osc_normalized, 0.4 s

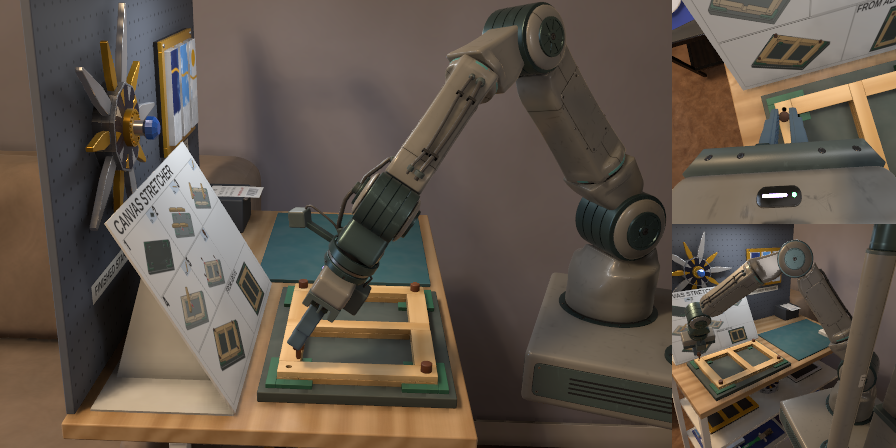R 446 461 884, 49 7 -87, 15 -99 0, 14. Camera 61 1344 1386, 33 -88 -33, -93 -36 2

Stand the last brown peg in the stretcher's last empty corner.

[0.003, 0.003, -0.043, 0.000, 0.001, 0.013, 1.00]
